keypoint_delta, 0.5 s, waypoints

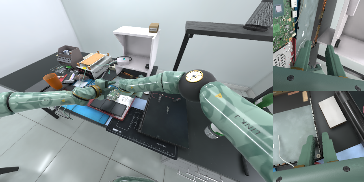R 18 479 428, 33 79 52, 85 0 -53, 15. L -147 401 422, 48 41 78, 21 -91 35, 28. Camera 503, 0 73 68, 100 0 0

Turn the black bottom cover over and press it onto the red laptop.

R499511499 L500500500
